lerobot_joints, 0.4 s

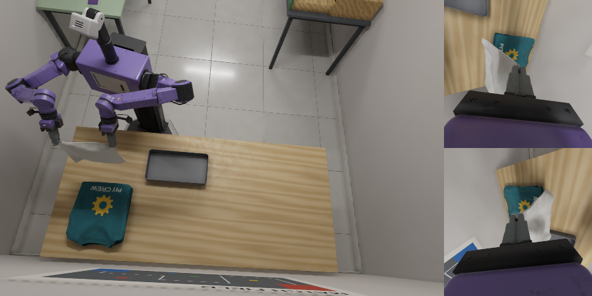R joints 85 35 125 112 -67 -128 9, 521 -91 1240, 55 13 -82, -80 -19 -57, 4. L joints 154 44 58 125 -53 -93 23, 459 163 1239, 55 13 -82, 80 19 57, 4. Torso joints 823. Base. Camera 827 690 2479, -38 -1 -92, -27 96 10
{"right_j1.pos": 85.5, "right_j2.pos": 35.1, "right_j3.pos": 124.6, "right_j4.pos": 112.5, "right_j5.pos": -66.5, "right_j6.pos": -128.4, "right_j7.pos": 8.9, "right_grip.pos": 5, "left_j1.pos": 153.5, "left_j2.pos": 44.1, "left_j3.pos": 58.4, "left_j4.pos": 125.2, "left_j5.pos": -52.7, "left_j6.pos": -92.7, "left_j7.pos": 22.7, "left_grip.pos": 4, "t1.pos": 822.5, "forward.pos": 0.0, "left.pos": 0.0, "turn_left.pos": 0.0}

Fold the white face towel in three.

{"right_j1.pos": 85.4, "right_j2.pos": 35.2, "right_j3.pos": 124.7, "right_j4.pos": 112.6, "right_j5.pos": -66.7, "right_j6.pos": -128.4, "right_j7.pos": 8.9, "right_grip.pos": 0, "left_j1.pos": 153.6, "left_j2.pos": 44.1, "left_j3.pos": 58.4, "left_j4.pos": 125.3, "left_j5.pos": -52.8, "left_j6.pos": -92.8, "left_j7.pos": 22.7, "left_grip.pos": 0, "t1.pos": 822.5, "forward.pos": 0.0, "left.pos": 0.0, "turn_left.pos": 0.0}
